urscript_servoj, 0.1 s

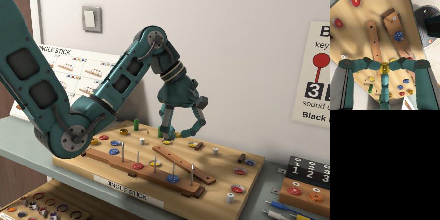R joints 17 19 117 -25 -101 -152, 455 -164 115, 1 0 -100, -53 85 0, 22, tips 0 -20 135, 16 9 135, -16 9 135. Torso joints 682. Base. Camera -133 -460 414, 82 46 -33, 50 -86 5
servoj([0.3015, 0.3235, 2.0372, -0.4378, -1.7655, -2.6513])
rq_move(217)
set_thumb([0.000, -0.020, 0.135])
set_index([0.016, 0.009, 0.135])
set_middle([-0.016, 0.009, 0.135])
set_torso([0.682])
set_base([0.000, 0.000, 0.0000])

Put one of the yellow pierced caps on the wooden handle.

servoj([0.2819, 0.2266, 2.1617, -0.4728, -1.8099, -2.6355])
rq_move(243)
set_thumb([0.000, -0.016, 0.133])
set_index([0.011, 0.004, 0.131])
set_middle([-0.011, 0.004, 0.132])
set_base([0.000, 0.000, 0.0004])
